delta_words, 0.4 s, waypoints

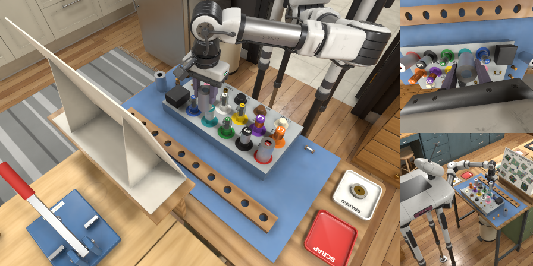R 13 526 520, 0 100 0, -85 0 52, 39. Base. Camera 1572, 0 80 59, 100 0 0

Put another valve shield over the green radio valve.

R right 67 down 1 near 35 tipaway 0 close 10 B500500500
